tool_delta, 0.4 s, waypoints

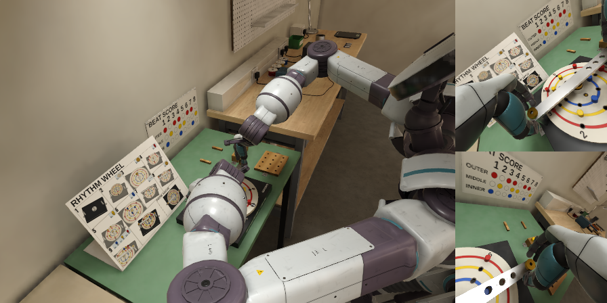R 34 785 994, 1 100 1, -17 -1 98, 36, tips 21 30 154, 34 87 155, 9 87 155. L -105 789 731, 0 100 0, 79 0 -61, 37, tips 21 -29 153, 34 -87 155, 9 -86 154. Base. Camera 923, -2 60 80, 100 4 0

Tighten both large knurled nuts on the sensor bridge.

R496503500500500419499t500500500i500500500m500500500 L504500499500500427499t500501500i500500500m500500500 B500500500
